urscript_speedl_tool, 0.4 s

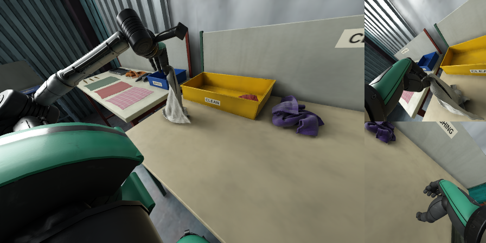R 503 240 -122, -1 100 0, 68 0 74, 59, tips 15 10 124, 21 84 126, 4 84 126, -12 85 122, -28 87 109. L -84 136 510, 3 91 41, -2 41 -91, 0, tips 14 -38 125, 19 -53 126, 4 -50 126, -12 -47 122, -28 -49 109. Base. Head 49 31. Camera 1241, -9 62 78, 99 15 0

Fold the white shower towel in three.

speedl(in_tool([0.000, 0.000, 0.000, 0.00, 0.00, 0.00]), a=5) # right
rq_move(97) # right
set_thumb([0.000, 0.000, 0.000]) # right
set_index([0.000, 0.000, 0.000]) # right
set_middle([0.000, 0.000, 0.000]) # right
set_ring([0.000, 0.000, 0.000]) # right
set_little([0.000, 0.000, 0.000]) # right
speedl(in_tool([0.065, -0.033, -0.119, 0.15, 0.15, 0.37]), a=5) # left
rq_move(255) # left
set_thumb([0.000, 0.000, 0.000]) # left
set_index([0.000, 0.000, 0.000]) # left
set_middle([0.000, 0.000, 0.000]) # left
set_ring([0.000, 0.000, 0.000]) # left
set_little([0.000, 0.000, 0.000]) # left
set_base([0.000, 0.000, 0.000])
set_head([0.00, 0.00])
